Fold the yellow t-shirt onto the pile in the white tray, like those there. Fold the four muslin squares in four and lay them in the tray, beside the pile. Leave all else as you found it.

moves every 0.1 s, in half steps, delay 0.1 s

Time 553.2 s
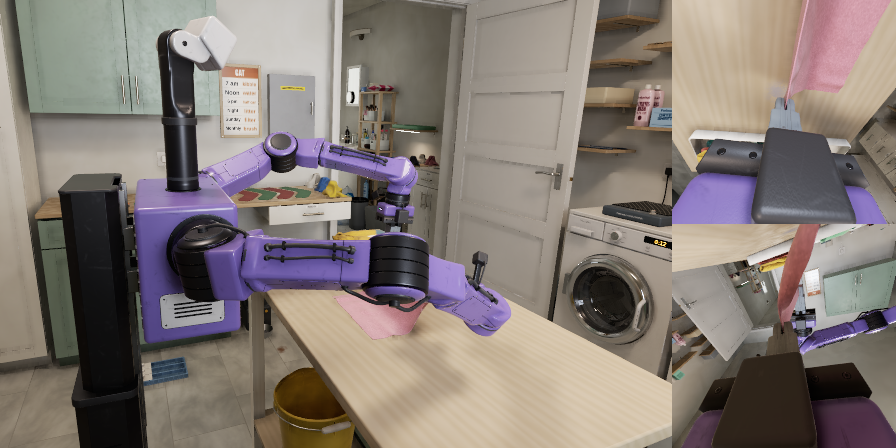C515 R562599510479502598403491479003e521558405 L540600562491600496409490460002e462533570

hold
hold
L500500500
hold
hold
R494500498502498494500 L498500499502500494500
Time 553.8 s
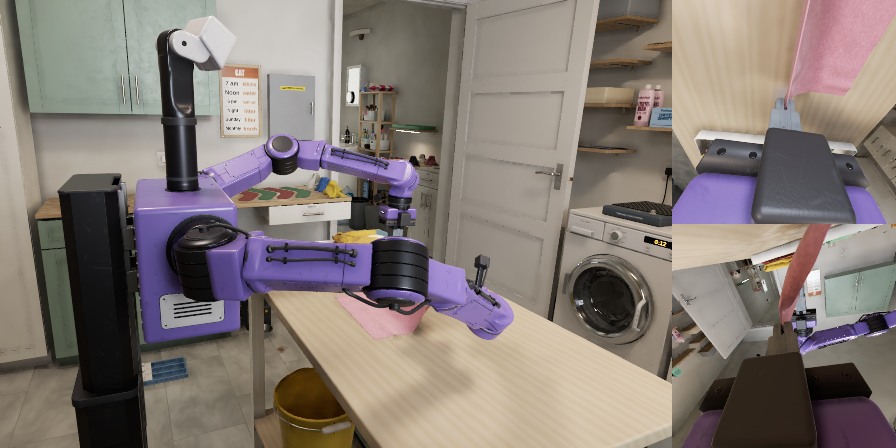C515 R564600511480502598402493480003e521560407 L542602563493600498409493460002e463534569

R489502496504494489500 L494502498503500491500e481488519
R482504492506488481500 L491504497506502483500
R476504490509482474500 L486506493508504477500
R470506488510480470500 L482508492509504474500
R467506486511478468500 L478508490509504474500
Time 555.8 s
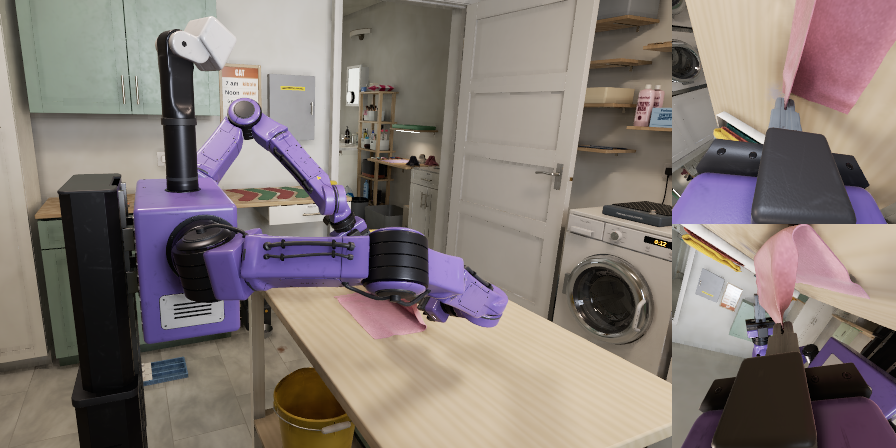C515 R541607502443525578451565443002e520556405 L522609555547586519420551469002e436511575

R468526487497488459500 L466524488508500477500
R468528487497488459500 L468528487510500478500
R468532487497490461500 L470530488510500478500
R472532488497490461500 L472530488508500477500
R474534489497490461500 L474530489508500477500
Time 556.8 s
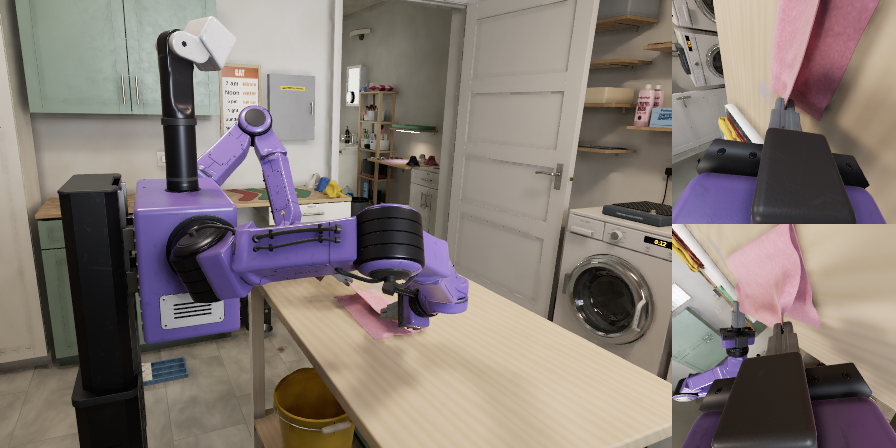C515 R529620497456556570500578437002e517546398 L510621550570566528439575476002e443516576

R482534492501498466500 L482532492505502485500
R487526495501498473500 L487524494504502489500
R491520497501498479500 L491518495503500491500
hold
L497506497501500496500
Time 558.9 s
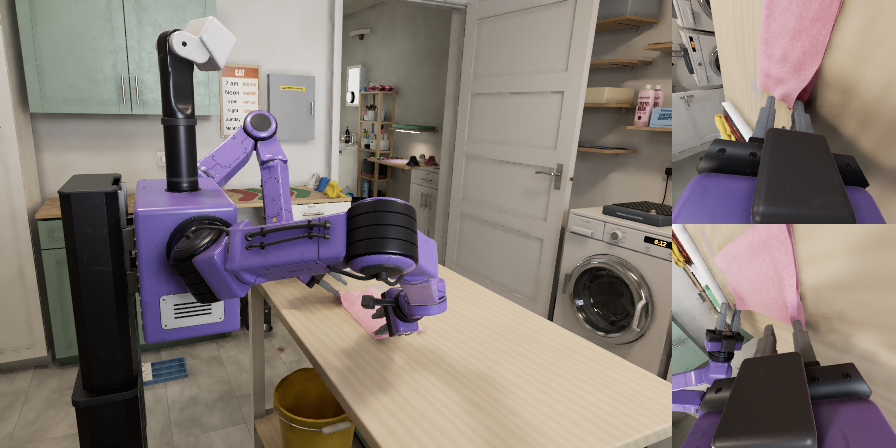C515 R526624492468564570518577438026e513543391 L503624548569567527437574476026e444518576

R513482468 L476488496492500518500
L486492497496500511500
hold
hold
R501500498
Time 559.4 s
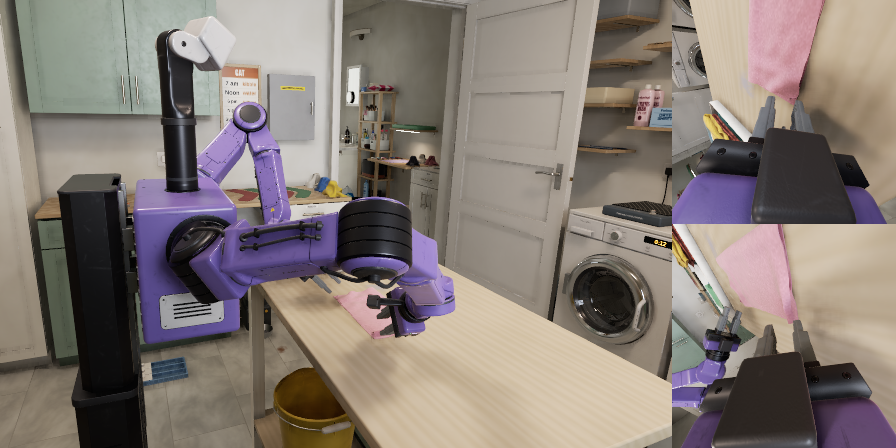C515 R528621488468564570518577438026e511542388 L500622547563574524431567473026e439514576

hold
R498498499498500499503 L499498502
R500488500495498496500e497488503 L499492504498498506500
R503476503488498492508e494470511 L498482506496498511500
R506462506481496487500e490444524 L496468511491496520500
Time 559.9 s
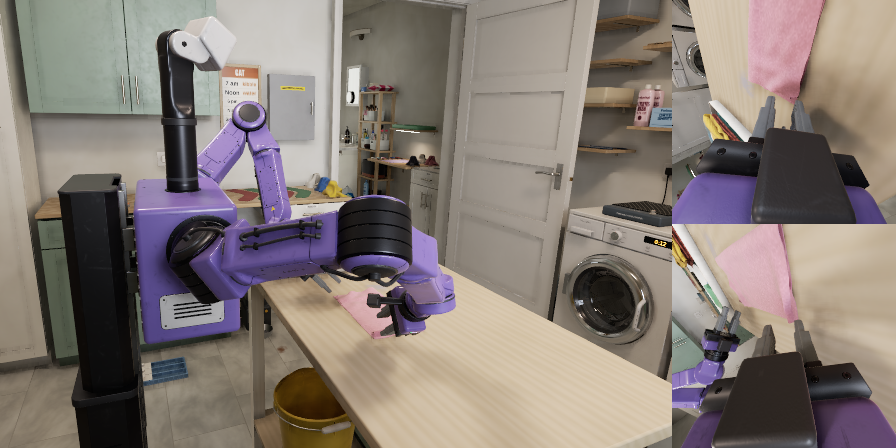C515 R528621488469565569518576437038e511541388 L500622548562575525430566473026e439513576

R508452509472494482507e486422542 L495458515489496526500e435454486
R511450510469494479500e481412557 L495450521488496530500e430454482
R514456513466494476509e479412567 L494448523485496531500
R516468516465494478500e480420578 L497448528485496531500
R515480524465496479510 L496448530485496531500
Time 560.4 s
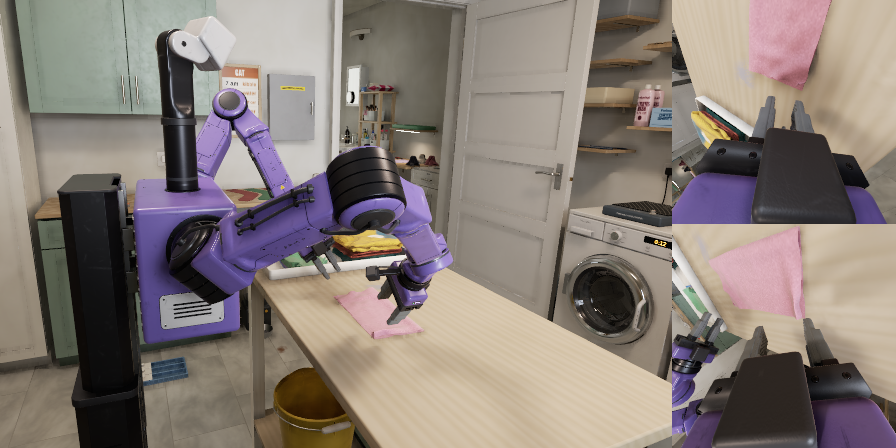C515 R530612490476580554530559425053e508528396 L499613552546586520420550466026e427505573

R510494544464500481500 L497448539485498531500
R503502565463502483510 L498448550485500531503
R494508587463504483500 L499452557486500529500
R489512600465504486510 L502454562486500527500
R484516602465504486500 L507462560488500528500
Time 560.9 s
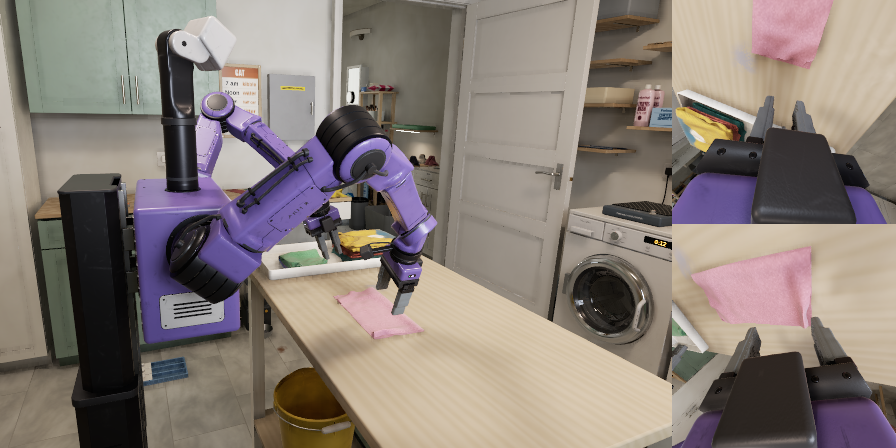C515 R531611503487595529536532412083e503514425 L499602562526596511412528461029e416509582

R483520598465504486500 L512468557488502528500
R483530593465506484500 L524480553485502526500
R483542587467506485500 L536490548483500524503
R482552572473504486500 L541498541482500521500
R486556552478502490500e485554586 L538500532483500518500
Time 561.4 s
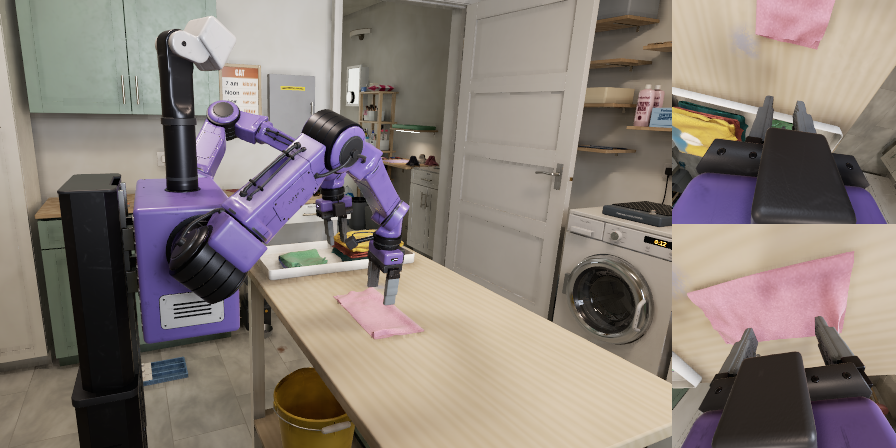C515 R529617520496600508534509406083e497516450 L503598572510599502409510460032e419513586

R493554532486502493500e505550548 L527500520487500513500
R497546516 L518498510493500508500
R498530506
hold
L500500500
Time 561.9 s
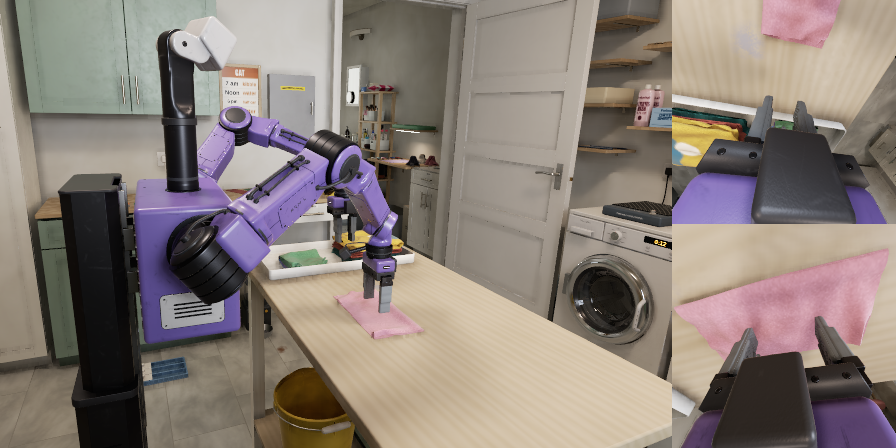C515 R527626525500600499533499406083e496525462 L507598575502600495408500460032e427517587

R500502500
hold
hold
R502514501
R501526503
R501526503
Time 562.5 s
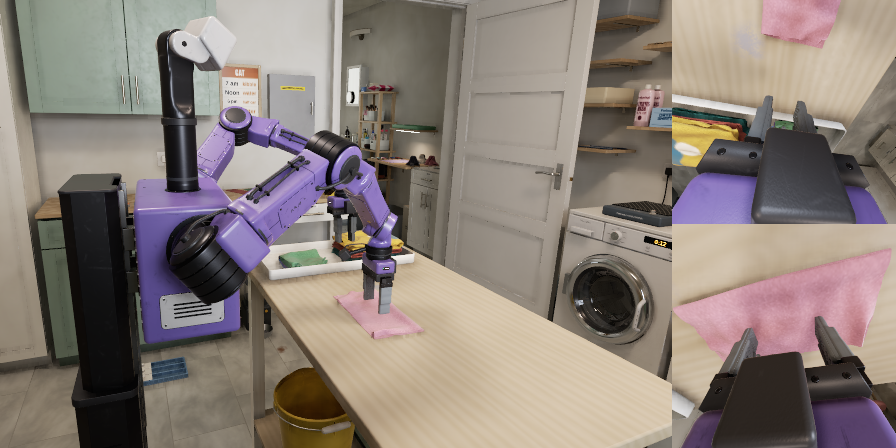C515 R527627525500600500533500406083e497526462 L507598575502600495409500460032e427517587

hold
R500506500502500501500
hold
hold
hold
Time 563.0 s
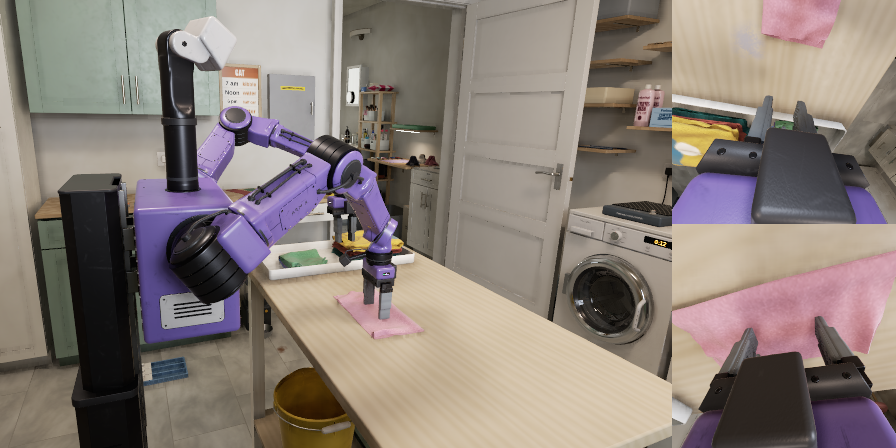C515 R527630526500600500533500406083e497528463 L507598575502600495409500460032e427517587

hold
R500502500
R501504498
hold
R500504500
R500504500
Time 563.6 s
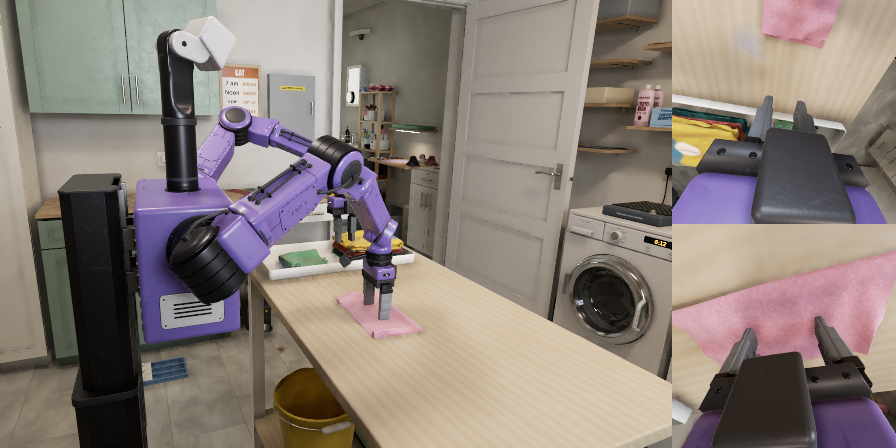C515 R528631526500600501533501406083e497528463 L507598575502600495409500460032e427517587

R500506500500494500500
R501504498500488500500
R501504498500476500500
R501504498500466500500
R501502498500456500500
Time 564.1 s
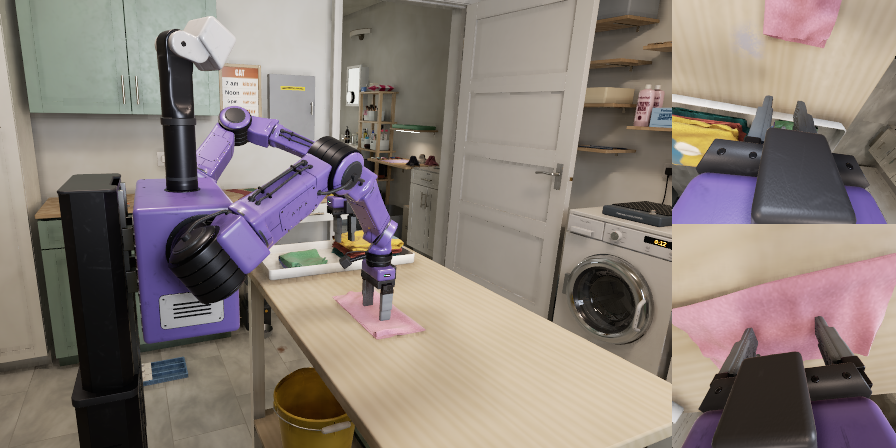C515 R528631526500600500543500410083e498529463 L507598575502600495409500460032e427517587

R501502496500452500500
R501504496500450500500
R501504496500450500500
R501504496500450500500
R501504496500448500500
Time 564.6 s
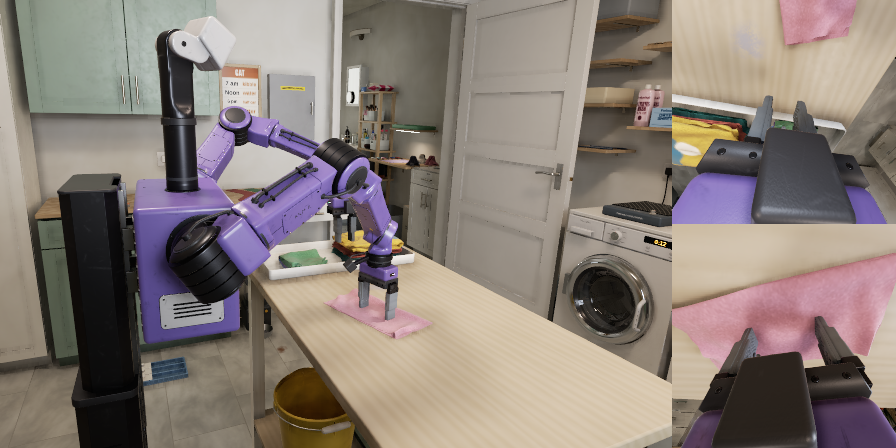C515 R528631525500600500568500426083e500529461 L507598575502600495409500460032e427517587

R501502496500448500500
R501504496500448500500
R501504496500450500500
R501504496500450500500
R501504496500450500500
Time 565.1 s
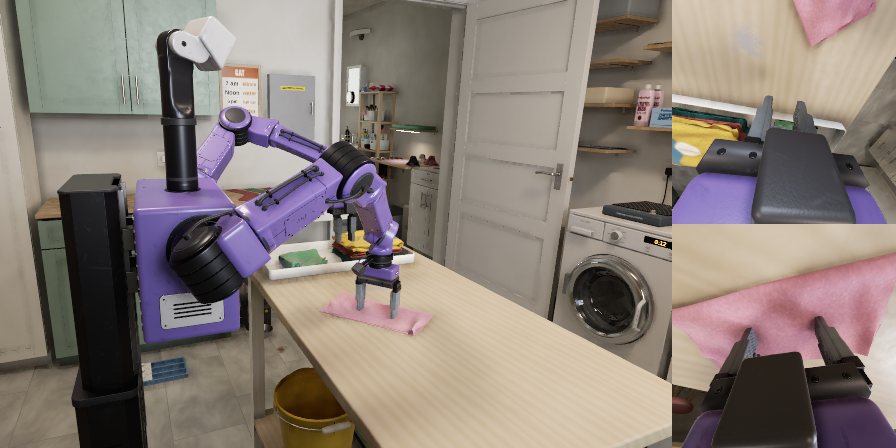C515 R528631525500600500589500454083e503531458 L507598575502600495409500460032e427517587

R501504496500448500500
R501504496500448500500
R501504496500448500500
R501506496500450500500
R501506496500450500500
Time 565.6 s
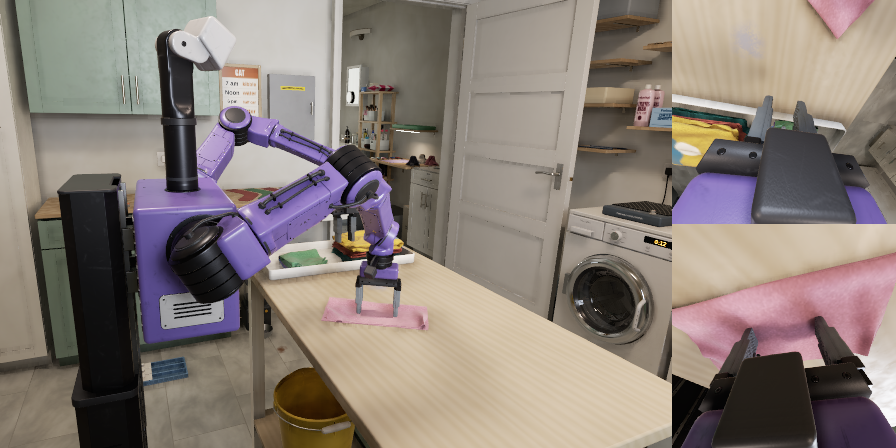C515 R528631524500600501600500490083e506533455 L507598575502600495409500460032e427517587

R501504496498448499500
R501504496498448499500
R503506497500450500500
R503506497500456500500
R501506496500464500500
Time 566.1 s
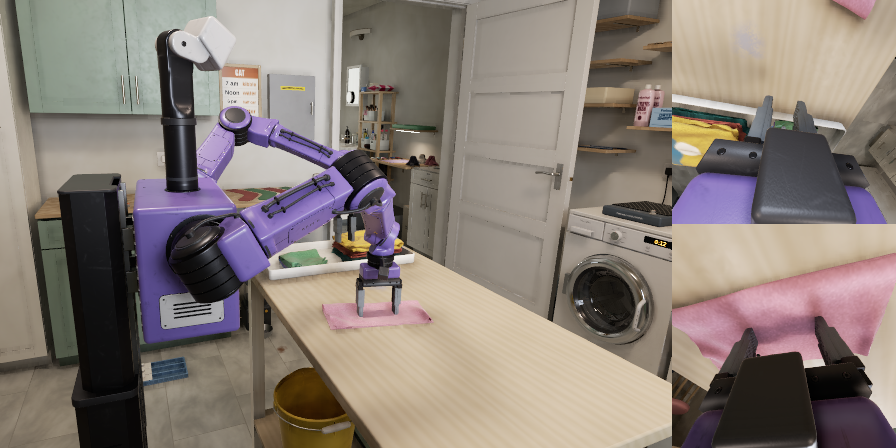C515 R528631524500600500598500521083e508534454 L507598575502600495409500460032e427517587

R501504496500470500500
R501504498500480500500
hold
hold
hold
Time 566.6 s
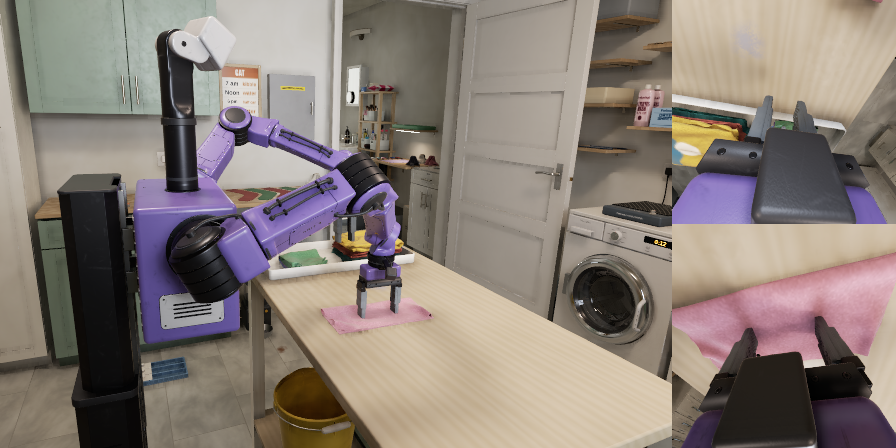C515 R528631523500600500593500536083e509535452 L507598575502600495409500460032e427517587

hold
R503486499500498500497 L510504495
R508470496498498499490 L524510487498502499500
R523458495500498500490 L548522472
R539456492500498500485 L569532460496502499500
R556464490 L582542452498502499500e588530473
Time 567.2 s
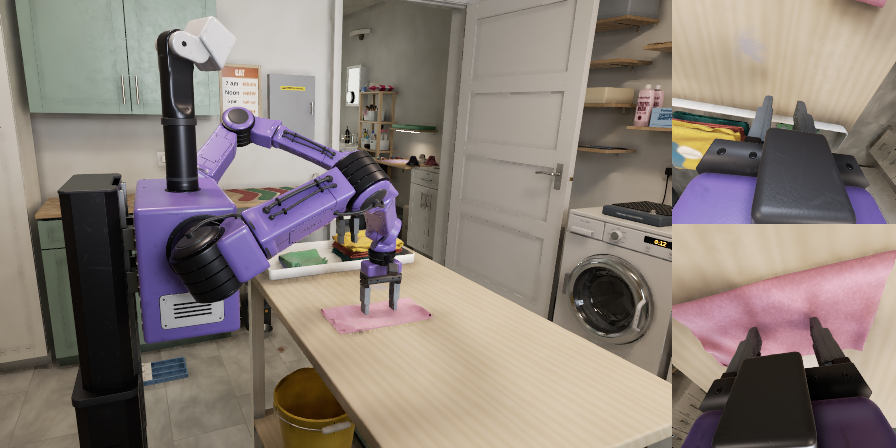C515 R530628523500600500593500537070e509534451 L510599574502600494408500460032e430517586

R572474489502498501490 L590548446499504497500
R576484488 L593552445
R579488491502498501491 L591554445
R577492492 L589554444501502498500
R572496495500500500496 L587556443
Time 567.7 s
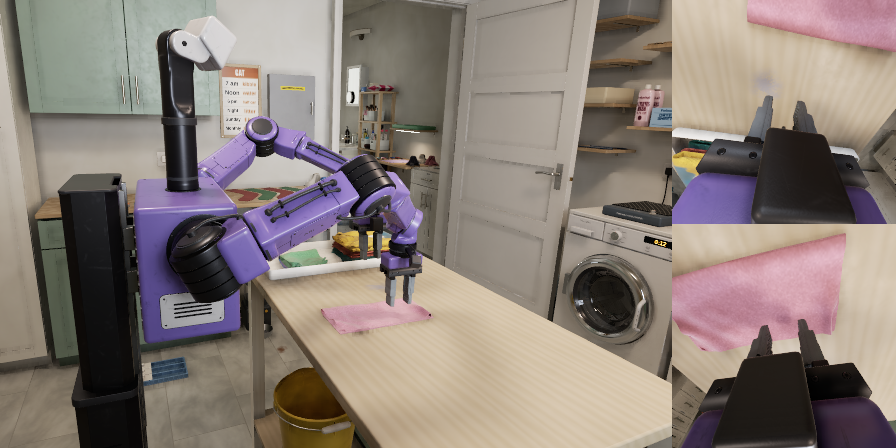C515 R544622521499600501592500538039e512538449 L529609563502600494408499462032e452526576

R567502496500500500500 L585558443
R562510498 L583560442
R554516502 L574556445
R544522502501500498496 L563552452
R532522505 L549542462
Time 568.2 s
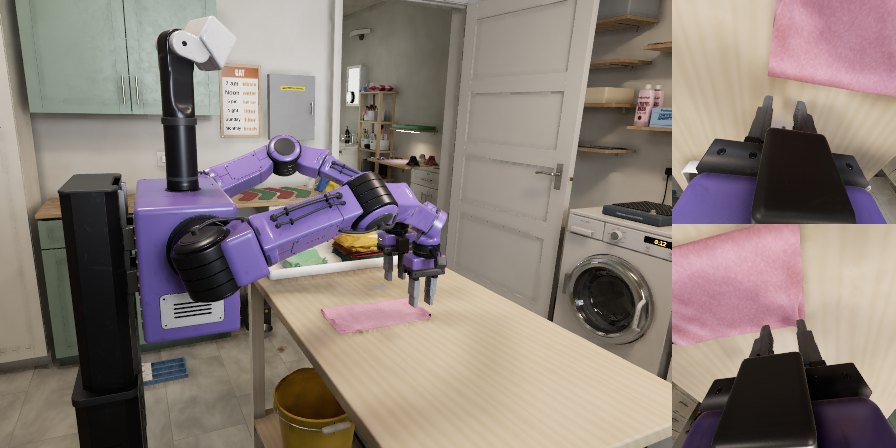C515 R557623520499600501592501539031e513546453 L546621552502600494407499462032e467539564

R522520503 L536532470
R512514502 L522520480
hold
hold
hold
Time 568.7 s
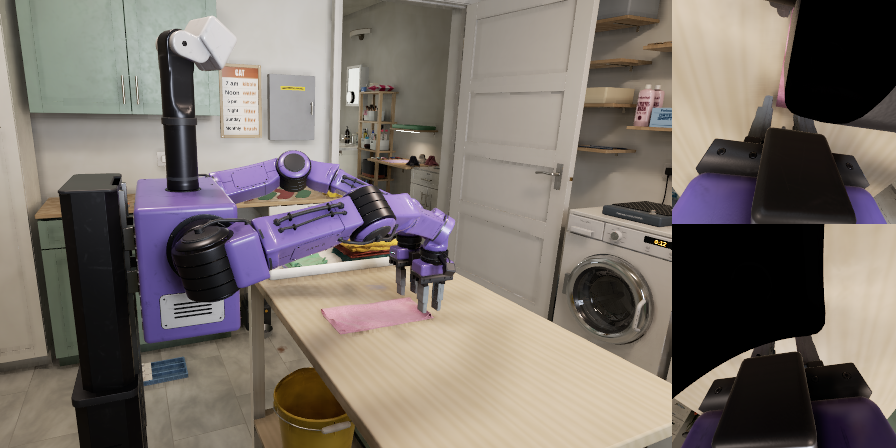C515 R561626521499600501592500539031e513550455 L551626547502600494407500462032e471545560

hold
R500514500 L497516501500502500500
R499526497499502502500 L496528501
R499526497 L496528501
L497518501
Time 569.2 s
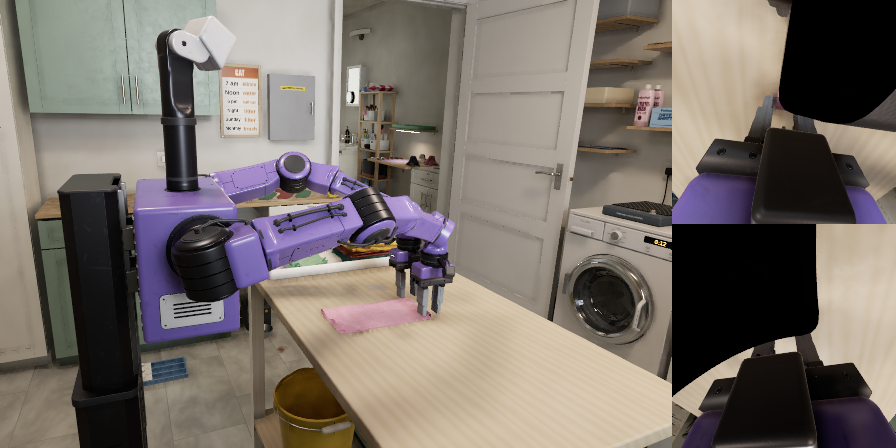C515 R561629521499600501593501538031e513552455 L551629547503600494407500463032e471546560

hold
hold
R498500499
hold
R500502500 L500502500
R500504500 L501504498
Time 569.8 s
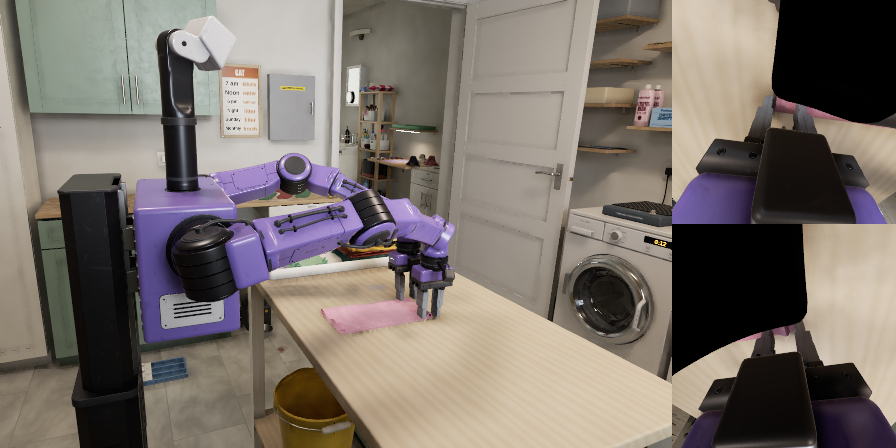C515 R561630521499600501593501538031e513552455 L551630547503600494407500463032e471546560

R500508500 L501506498
R500510500 L501508498
R500512500 L500510500
R500512500 L500510500
R498512499 L498512499
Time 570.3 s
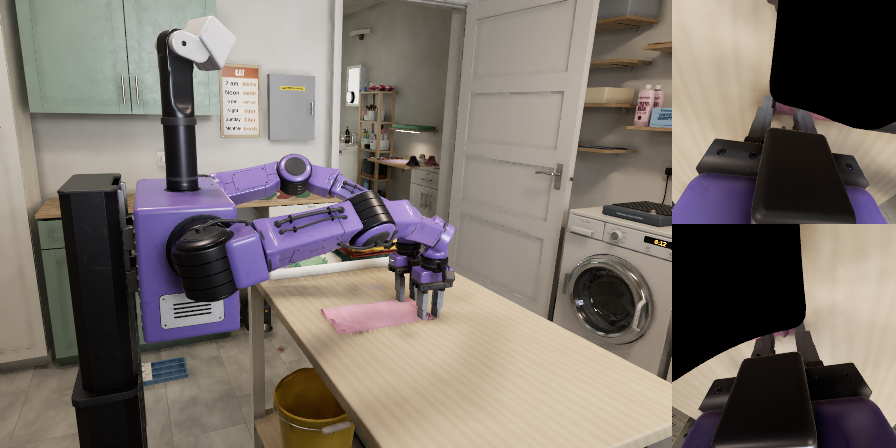C515 R561631521499600501593501538031e513553456 L551631547503600494407500463032e471547560

R496510499 L498514499
R494510498500500500496 L494512498499500502496
R494510498
R494510498500500500496 L494510498498500499496
R494510498 L494510498
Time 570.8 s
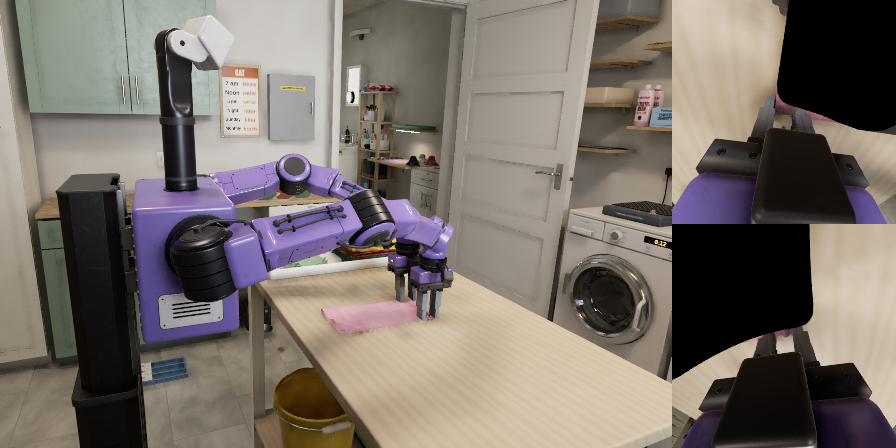C515 R560631520499600501593500538023e513552455 L550631546502600494407500463024e471547560

R494508498500500500496 L494510498500500500495
R494508498 L492508497
R494510498500500500496 L492508497500500500496
R491508495 L489510496
R491508495500500500493 L489510496500500500493
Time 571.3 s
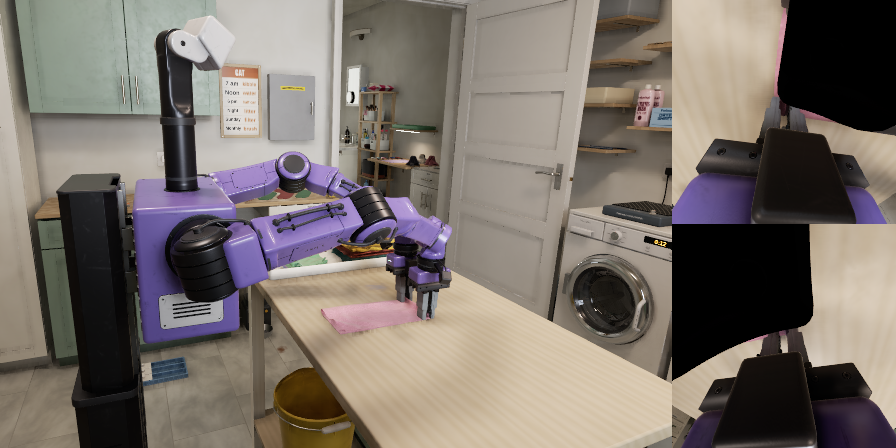C515 R559631520499600502593500537014e513550454 L549631546503600494407500463014e471545561

R491510495500500500493 L491508497499500502493
hold
hold
L500510500
R500508500
